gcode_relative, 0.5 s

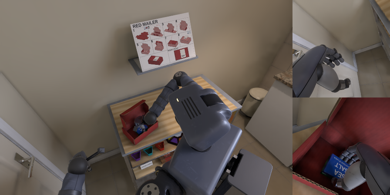R 477 -100 43, 0 0 -100, 99 -13 0, 50, tips 15 14 124, 21 78 125, 4 78 126, -12 78 121, -27 75 109. L 471 293 165, 0 0 -100, -99 17 0, 46, tips 15 -17 124, 21 -78 125, 4 -77 125, -13 -78 122, -27 -80 109. Base. Camera -21 311 940, 51 -52 -69, -75 -66 -7

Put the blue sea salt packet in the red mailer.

T1 G91 G1 X0.0 Y0.0 Z0.0 A0.0 B0.0 C0.0 S56.9
T1 M100 (thumb) 0.2 -19.7 2.2
T1 M100 (index) 0.1 12.2 1.0
T1 M100 (middle) 0.4 8.9 1.2
T1 M100 (ring) 0.1 6.6 0.3
T1 M100 (little) -0.1 4.2 0.0
T2 G91 G1 X0.0 Y0.0 Z0.0 A0.0 B0.0 C0.0 S45.6
